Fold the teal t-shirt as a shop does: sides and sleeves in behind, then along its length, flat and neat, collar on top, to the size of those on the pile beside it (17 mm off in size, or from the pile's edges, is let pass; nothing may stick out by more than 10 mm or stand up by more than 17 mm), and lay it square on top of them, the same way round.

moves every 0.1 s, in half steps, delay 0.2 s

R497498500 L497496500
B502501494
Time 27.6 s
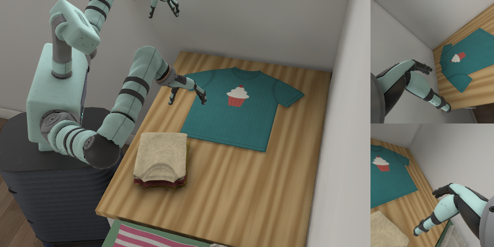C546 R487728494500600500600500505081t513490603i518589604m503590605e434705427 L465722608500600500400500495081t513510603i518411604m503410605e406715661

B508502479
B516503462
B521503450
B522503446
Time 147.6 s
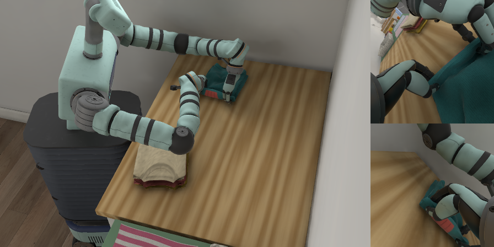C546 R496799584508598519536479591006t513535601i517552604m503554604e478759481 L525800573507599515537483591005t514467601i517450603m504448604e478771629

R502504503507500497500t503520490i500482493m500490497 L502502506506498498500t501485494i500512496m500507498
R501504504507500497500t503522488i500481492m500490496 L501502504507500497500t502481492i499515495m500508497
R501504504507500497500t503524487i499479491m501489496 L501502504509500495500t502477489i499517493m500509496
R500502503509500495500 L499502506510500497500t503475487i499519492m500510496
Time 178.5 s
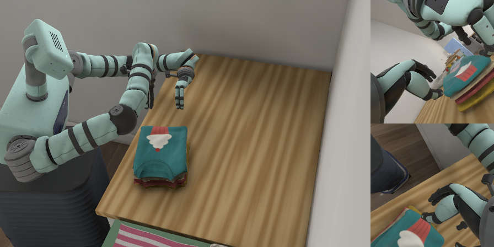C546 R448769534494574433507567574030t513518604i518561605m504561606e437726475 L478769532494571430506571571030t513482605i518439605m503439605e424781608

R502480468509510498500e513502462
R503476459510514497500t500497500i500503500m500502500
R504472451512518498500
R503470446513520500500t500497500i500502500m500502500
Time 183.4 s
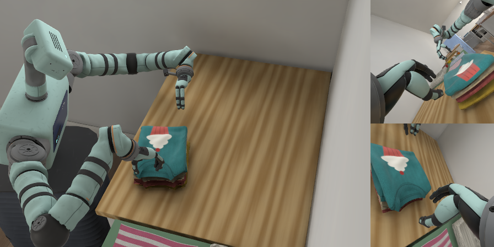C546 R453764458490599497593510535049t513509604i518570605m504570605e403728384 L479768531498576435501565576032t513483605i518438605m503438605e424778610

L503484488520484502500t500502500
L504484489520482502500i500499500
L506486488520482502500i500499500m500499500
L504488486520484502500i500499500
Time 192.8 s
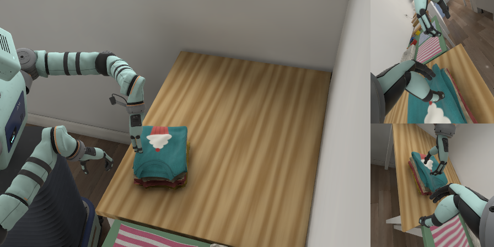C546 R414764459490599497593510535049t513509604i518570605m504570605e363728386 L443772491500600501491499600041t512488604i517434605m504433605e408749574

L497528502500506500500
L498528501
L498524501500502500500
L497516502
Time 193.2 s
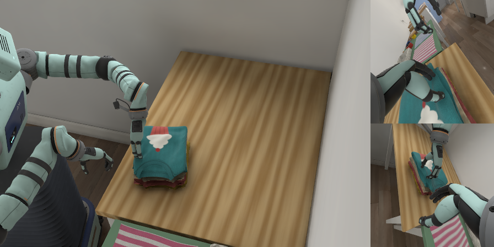C546 R414764459490599497593510535049t513509604i518570605m504570605e363728386 L442779490500600500498500600042t513488604i518433605m504433605e407754574

L497508502
hold
hold
Lt500501500m500499500
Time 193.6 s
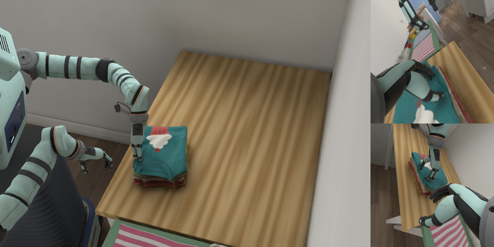C546 R413764459490599497593510535049t513509604i518570605m504570605e363728386 L442782490500600500499500600041t513488604i518434605m504434605e407756574

hold
hold
Lm500499501
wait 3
Lm499498501
hold
L498504501t500501500
hold
L500502503i500499500
Li500499501m500498502
hold
hold
Li500499500
hold
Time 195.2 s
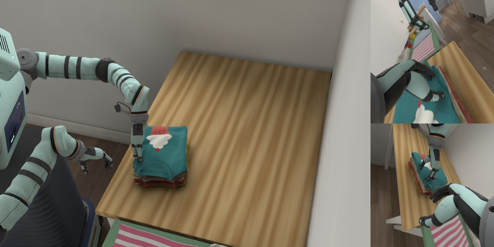C546 R413764459490599497593510535049t513509604i518570605m504570605e363728386 L442782490500600499499501600042t513488604i518434606m503434606e407756574

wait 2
L498490501
L498478501i501499499m500498500
L498466501503496500500m500498500
L498456501502492499500m500498499
L500458503503490500500m500500499
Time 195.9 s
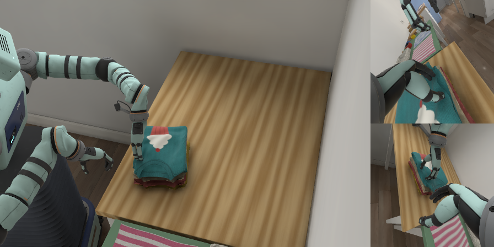C546 R414764459490599497593510535049t513509604i518570605m504570605e363728386 L442780490500600500499500600043t513488604i518433606m503433606e407755573

L501468504506486501500t500501500i499499500
L504474505507484499500
L504478505510482500500t500502500m500499500
L503480507512480503500
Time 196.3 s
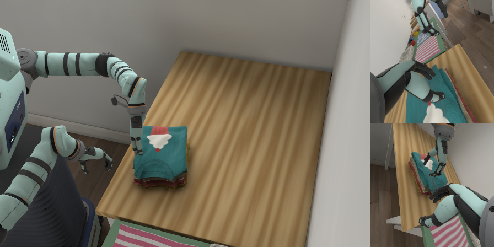C546 R413764459490599497593510535049t513509604i518570605m504570605e363728386 L443773491500600503490497600044t513489604i518432605m503432605e408749573

L505482509512478503500t500502500i500498500
L506486508512476503500m500499500
L507486509514476504500m500498500
L506488511514478504500t500501500
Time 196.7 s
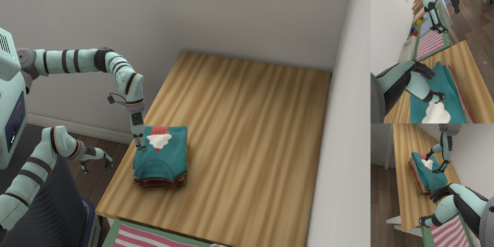C546 R414764459490599497593510535049t513509604i518570605m504570605e363728386 L444769492497599511476488596046t512490604i517432605m503431605e409742572

L505492509514478504500t500502500i500499500
L506494508512478506500m500499500
L506494508511480504500i500498500m500498500
L505494509511480504500
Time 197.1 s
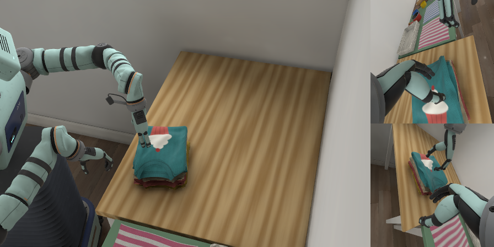C546 R414764459490599497593510535049t513509604i518570605m504570605e363728386 L446767494490597521459477589049t512491604i517430605m503429605e409736569

L505494509511480507500t500502500i500498500
L506494508511480507500
L506496508511480507500i500498500m500499500
L505496509511480507500
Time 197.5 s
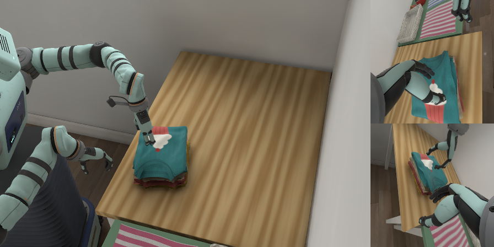C546 R414764459490599497593510535049t513509604i518570605m504570605e363728386 L448766496482595527447468579052t512493604i518428605m503428605e408731565

L506496511511480507500t501502500m500498500
L506496511509480508500
L506498511509482508500t500502500i500499500m500498500
L505496509508484507500
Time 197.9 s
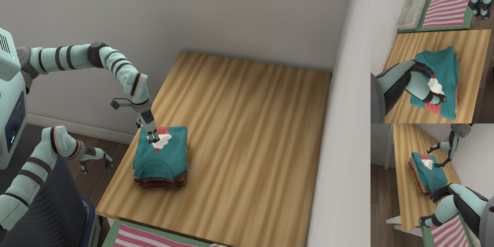C546 R414764459490599497593510535049t513509604i518570605m504570605e363728386 L449766497472591531438458567055t512494604i518426605m503427605e407728560

L503496507505484506500i500498500
L503498507505486506500t500501500
L501498507504490505500
L499496506502492503500
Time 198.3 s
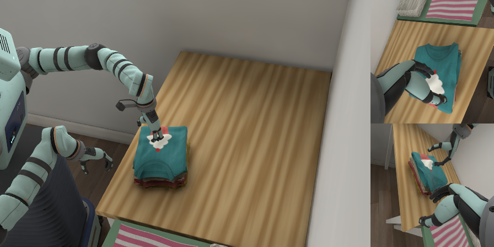C546 R414764459490599497593510535049t513509604i518570605m504570605e363728386 L451766499462587531433451555058t513496604i518425605m503425605e407727556

L499496506502494503500
L498498504
hold
hold
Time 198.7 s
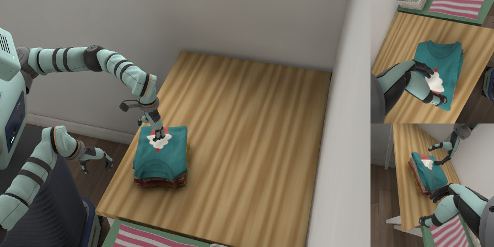C546 R414764459490599497593510535049t513509604i518570605m504570605e363728386 L451765499457585531431447549059t513497604i518424605m503425605e406726553

hold
R498498504499496498500t500501500i500499500m500499500
R499498506497492500500m500499500
R502498509497488500500
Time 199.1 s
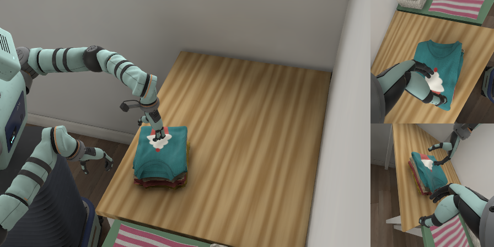C546 R414764459490599497593510536049t513509604i518570605m504570605e363728386 L451766499457585531431447549059t513497604i518424605m503425605e406726553

R503498513496484498500
R504500515495480497500t500505500i500497500m500499500
R504502515495476497500t500502500i500498500m500498500
R504504517495474497500t500506500i500496500m500498500
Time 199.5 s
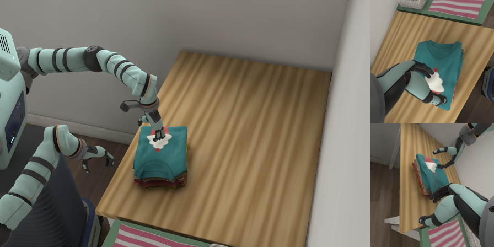C546 R414764461492599493589511545047t513509604i518569605m504569605e365729387 L451766499457585531431447549059t513497604i518424605m503425605e406726553

R504504517493476495500t500500501i500499500
R505504516493476495500t500499500
R505504516495476497500t500499500m500499500
R505506516495476497500
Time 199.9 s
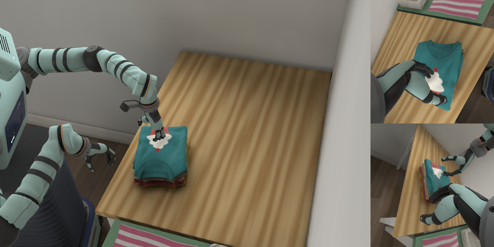C546 R416766464497599487579510561041t513513605i518566605m504567605e368732389 L451766499457585531431447549059t513497604i518424605m503425605e406726553

R505506516495476494500t500501500i500499500m500498500
R505506516495476494500t500504500i500497500
R507508518495476494500t500502500i500498500m500498500
R507508518495476494500t500505499i500497500m500498500
